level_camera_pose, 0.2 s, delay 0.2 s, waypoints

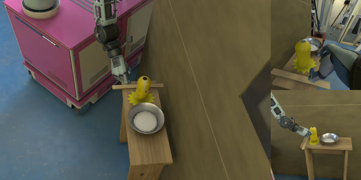R 57 863 729, 54 84 -3, -4 -1 -100, 26, tips 13 13 91, 13 65 92, 5 37 62, -8 34 56, -18 32 51. Camera 1496, 7 79 61, 100 -9 0
R514716432554584497496499400026t500500500i500500500m500500500r500500500l500500500

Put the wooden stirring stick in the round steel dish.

R514727439534594503510500400023t500502500i500496499r500500499
